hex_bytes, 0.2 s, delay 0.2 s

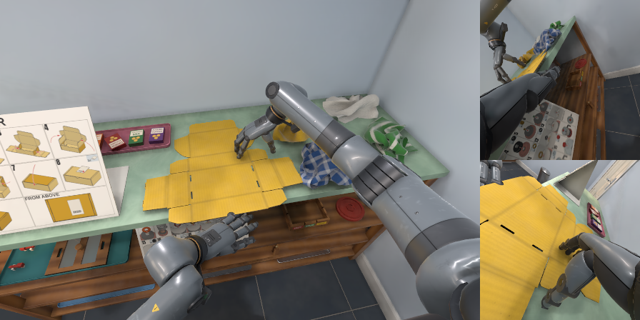R 55 555 556, 3 100 0, -100 3 -9, 96, tips 17 -13 122, 29 106 123, 6 107 125, -18 107 121. L -32 625 245, 12 98 13, -68 18 -71, 29, tips 57 -103 74, 33 -144 96, 6 -153 102, -22 -144 97. Base. Camera 1396, 0 73 68, 100 0 0

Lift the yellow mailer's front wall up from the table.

80080080080080080000080080080080080080080080080080080080078B78967F802807847B3F80080080080080080080080080080381C817800800800
